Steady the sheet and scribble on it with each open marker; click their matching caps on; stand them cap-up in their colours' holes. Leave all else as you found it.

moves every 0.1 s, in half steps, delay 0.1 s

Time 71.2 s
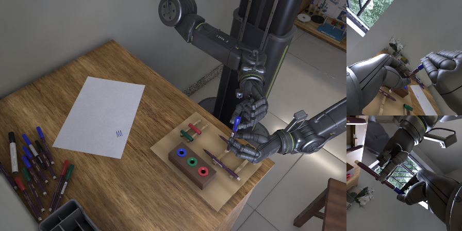C552 R544642357428502430570495428002t514529605i513549606m505537557r492535550l482534545e507633457 L544658356408499538538500592005t513469604i520452605m505452605r491464547l482465542e642611382

R500488502506500500500t500498500i500502499
R498474502516500501500t500497500i500502499
R496462504526500502500t500497500i499503500 L498498502
R485452509530498504500t499495500i499506500m500500502r500500502l500500501 L485498509
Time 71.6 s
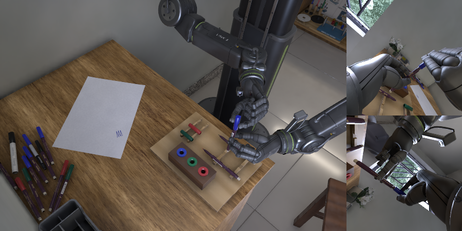C552 R544641357428505431569498428005t514527605i513551606m505537557r492535550l482534545e507633457 L544658356408499538538500592005t513469604i520452605m505452605r491464547l482465542e642611382

R471452516528498504500m500499503e465490492 L469498514
R449462525520498503500t499498500m500499503r500500503e440488500 L451498523
R432476536i500501500m500499503l500500501e427490517 L438498528
R415490543m500500502l500500501 L426500533
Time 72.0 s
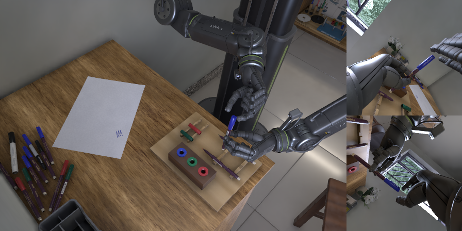C552 R540634359429515431570511430011t513522605i512557606m505536559r492534552l482534546e502632457 L540658357408499538538500592005t513469604i520452605m505452605r491464547l482465542e641613383

R403498546m500500502r500500502l500500501 L416500531
R402504536l500500501 L415500523498500502500
R409506520m500501501l500500501 L420500509
R426508499r500499501l500500501 L433502492
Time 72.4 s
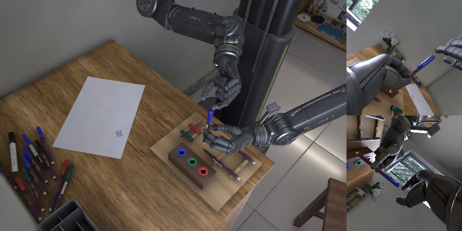C552 R524633366429516431570512430011t513523605i513557606m505536562r492534555l482534547e488630464 L527658362408498538538501592005t513469604i520452605m505452605r491464547l482465542e634621386

R443512482l500499502 L446506477
R462514476 L462510474
R475514480 L477512477
R487510489 L487508489
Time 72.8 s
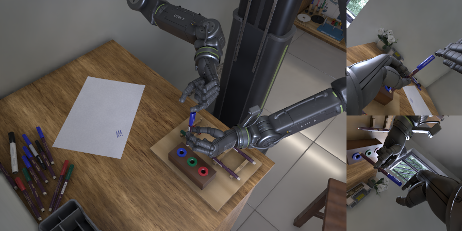C552 R513635364429516432570512430011t513523605i513557606m505537562r492533556l482533549e481628467 L517659359408498539539502592005t513469604i520452605m505452605r491464547l482465542e626625384

hold
hold
hold
R498504502 L500500502500500496500
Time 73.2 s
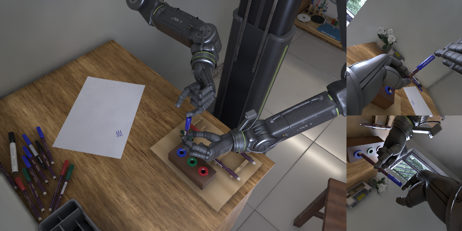C552 R512636362429516432570512430011t513523605i513557606m505537562r492533556l482533550e481628467 L515660358408498539538501592005t513469604i520452605m505452605r491464547l482465542e623626383

R498510502 L500504502498500494500t501484494i499508497
R498514502
R500518502
R500518502e498500500
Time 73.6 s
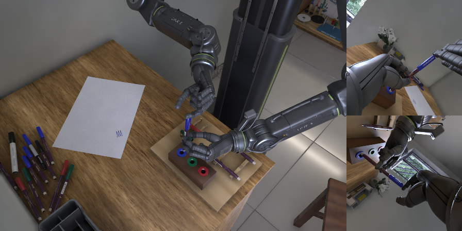C552 R511638362429516432570512430011t513523605i513557606m505537562r492533556l482533550e481628467 L515661358408500539539501592005t512469604i521452605m505452605r491464547l482465542e624625383

R500518502
R500516504
hold
R498504502 L498498500
